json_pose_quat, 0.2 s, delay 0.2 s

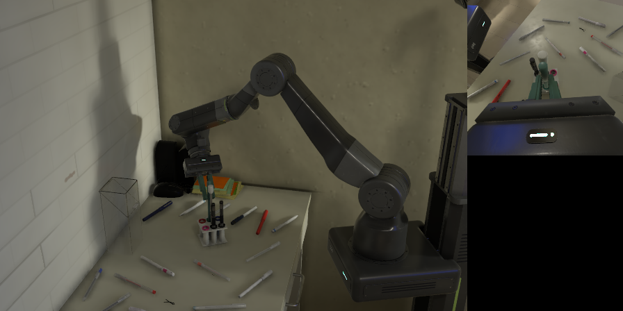R 516 -237 140, -11 71 -70, 99 17 2, 13. Base. Camera 630 1256 977, -12 -90 -43, -99 13 -1
{"arm": {"position": [0.516, -0.237, 0.140], "rotation": [0.292, -0.591, -0.708, -0.255], "gripper": 0.013}, "base": [0.000, 0.000, 0.000]}

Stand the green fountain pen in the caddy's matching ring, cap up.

{"arm": {"position": [0.516, -0.237, 0.102], "gripper": 0.000}}
